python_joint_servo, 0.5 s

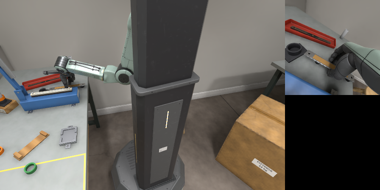R joints -62 9 92 -32 -81 71, 416 427 828, 2 13 -99, 99 -12 0, 29, tips 20 32 148, 31 81 150, 8 80 150, -13 48 79. Torso joints 704. Base. Camera -605 271 1508, 72 -27 -65, -35 -94 0
arm.servo_j([-1.083, 0.160, 1.608, -0.559, -1.416, 1.231])
arm.gripper.move(0.029)
arm.move_thumb(0.020, 0.032, 0.148)
arm.move_index(0.031, 0.081, 0.150)
arm.move_middle(0.008, 0.080, 0.150)
arm.move_ring(-0.013, 0.048, 0.079)
torso.move(0.704)
base.move(0.000, 0.000, 0.000)

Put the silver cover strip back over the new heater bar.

arm.servo_j([-1.087, 0.166, 1.601, -0.564, -1.427, 1.228])
arm.gripper.move(0.024)
arm.move_thumb(0.020, 0.032, 0.149)
arm.move_index(0.031, 0.074, 0.150)
arm.move_middle(0.008, 0.076, 0.149)
arm.move_ring(-0.013, 0.048, 0.080)
